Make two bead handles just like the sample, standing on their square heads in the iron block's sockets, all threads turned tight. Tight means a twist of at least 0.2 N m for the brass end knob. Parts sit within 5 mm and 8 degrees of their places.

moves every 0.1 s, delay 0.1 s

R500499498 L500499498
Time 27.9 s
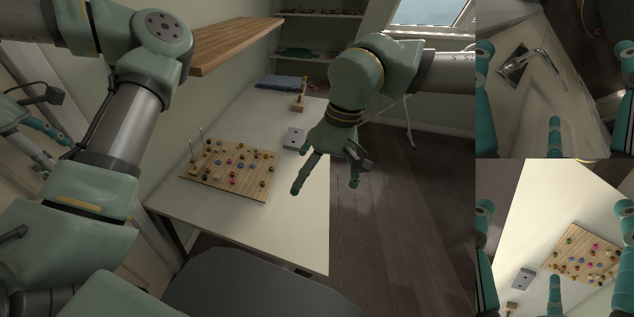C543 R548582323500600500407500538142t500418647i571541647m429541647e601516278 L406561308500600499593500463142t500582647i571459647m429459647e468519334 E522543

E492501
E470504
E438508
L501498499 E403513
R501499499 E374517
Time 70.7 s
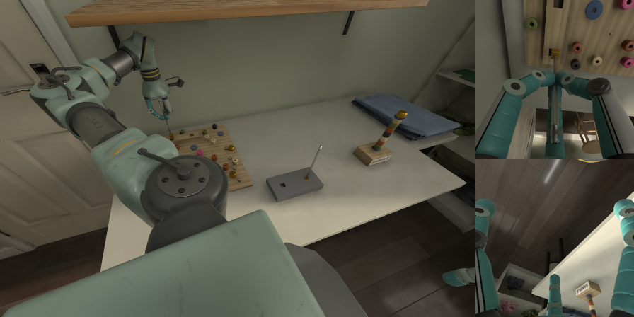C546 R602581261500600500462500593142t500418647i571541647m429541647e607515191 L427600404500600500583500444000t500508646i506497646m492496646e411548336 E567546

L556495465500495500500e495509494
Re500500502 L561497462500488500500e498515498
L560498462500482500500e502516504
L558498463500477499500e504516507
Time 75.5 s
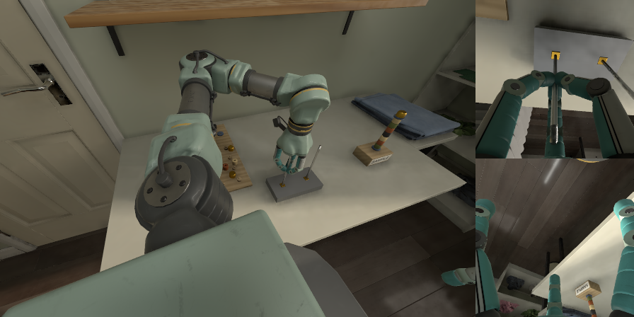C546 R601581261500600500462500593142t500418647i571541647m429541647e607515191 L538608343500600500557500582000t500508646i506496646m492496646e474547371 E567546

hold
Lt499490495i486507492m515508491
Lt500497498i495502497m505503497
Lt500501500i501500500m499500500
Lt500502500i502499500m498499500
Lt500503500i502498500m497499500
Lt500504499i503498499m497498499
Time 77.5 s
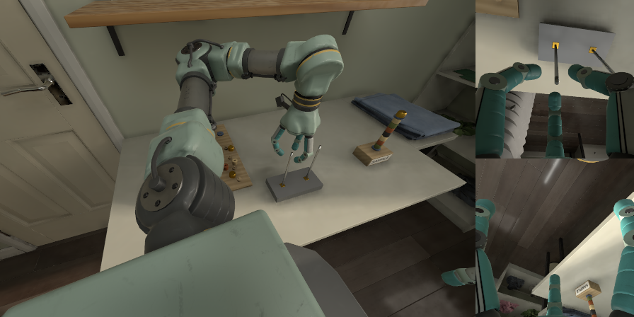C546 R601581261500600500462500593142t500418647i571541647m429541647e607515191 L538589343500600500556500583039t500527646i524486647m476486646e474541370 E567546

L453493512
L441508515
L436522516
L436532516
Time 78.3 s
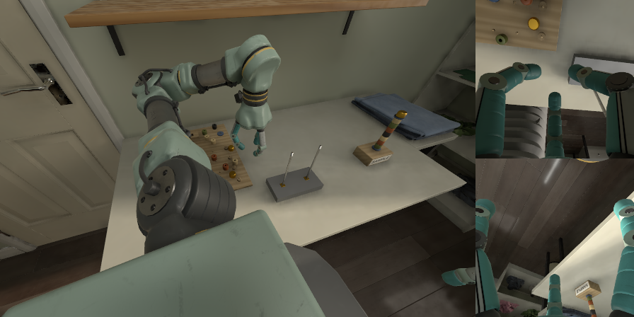C546 R602581261499600500462500593142t500418647i571541647m429541647e607515191 L506595352501600500557500582039t500527646i524486647m476486646e437562359 E567546

L437542514
L437542513
L438542514e448520445
L441541514
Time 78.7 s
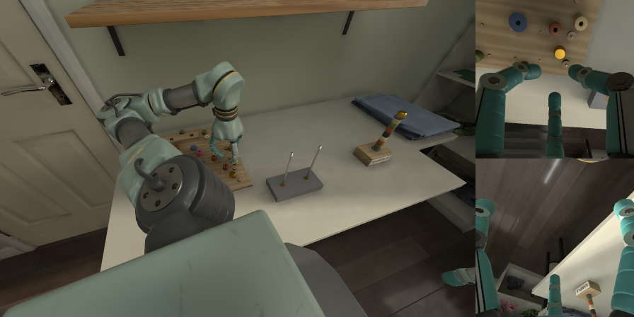C546 R602581261500600500462500593142t500418647i571541647m429541647e607515191 L490608356500600500557500582039t500527646i524486647m476486646e423568347 E567546

L451537511
L464530508
L478519504
L489510502
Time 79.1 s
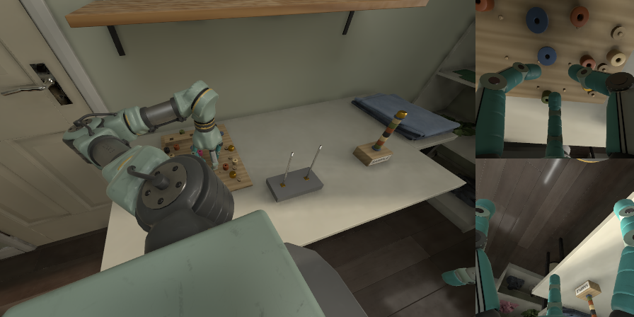C546 R602581261500600500462500593142t500418647i571541647m429541647e607515191 L474620360500600500557500582039t500527646i524486647m476486646e411572332 E567546

hold
hold
hold
hold
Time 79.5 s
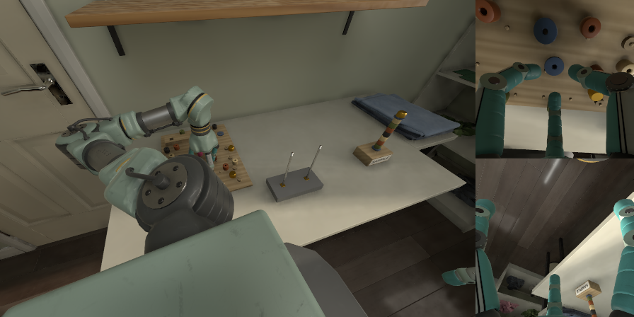C546 R602581261500600500462500593142t500418647i571541647m429541647e607515191 L471622361500600500557500582039t500527646i524486647m476486646e409573330 E567546

hold
Le498488502
Le497479503
Le496471504
Le496468504
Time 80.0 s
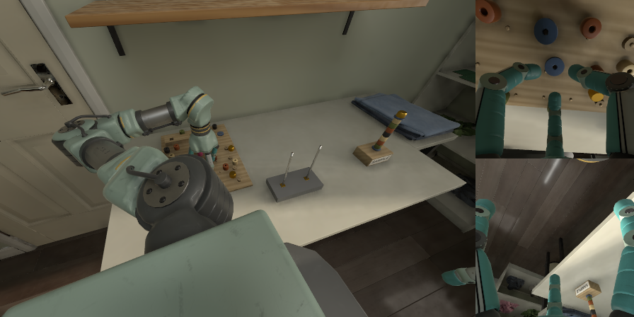C546 R602581261500600500462500593142t500418647i571541647m429541647e607515191 L471623361500600500557500582039t500527646i524486647m476486646e409571330 E567546

Le498472504
hold
hold
hold
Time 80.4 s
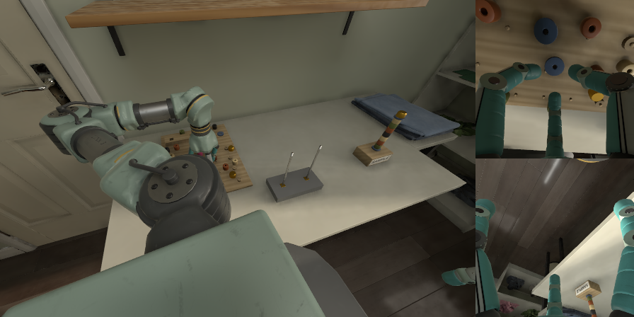C546 R602581261500600500462500593142t500418647i571541647m429541647e607515191 L471623361500600500557500582039t500527646i524486647m476486646e408562331 E567546

hold
hold
L499508498
L499518498499499500500
L499525498
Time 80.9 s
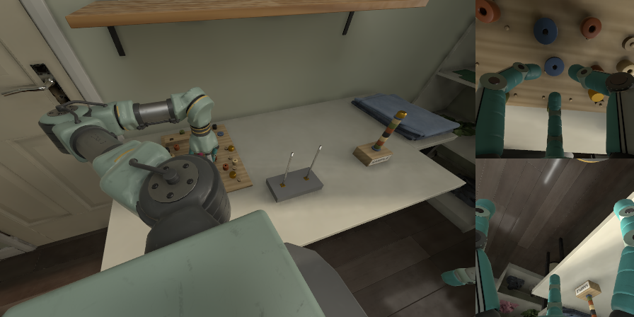C546 R602581261500600500462500593142t500418647i571541647m429541647e607516191 L471625361500600500556500583039t500527646i524486647m476486646e408562331 E567546

L499526498
L499519499
hold
hold
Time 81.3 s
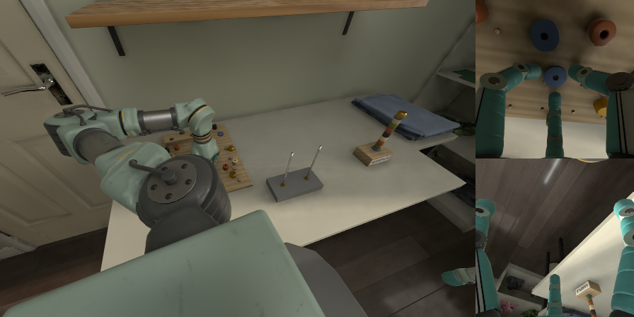C546 R602581261500600500462500593142t500418647i571541647m429541647e607516191 L471632361500600499556501583039t500527646i524486647m476486646e408565331 E567546

Lt500497500i496502500m503502500
Lt500489500i490506500m510506500
Lt500489500i490506500m510506500
Lt500492500i493504500
